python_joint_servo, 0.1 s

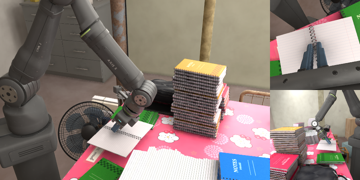R joints 40 40 103 11 71 12, 310 -189 64, -30 48 -82, 85 53 0, 10. Camera 14 -957 679, 39 78 -48, 89 -46 -4
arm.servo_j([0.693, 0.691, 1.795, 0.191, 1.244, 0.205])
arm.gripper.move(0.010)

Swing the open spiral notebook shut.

arm.servo_j([0.595, 0.687, 1.802, 0.000, 1.259, 0.000])
arm.gripper.move(0.000)
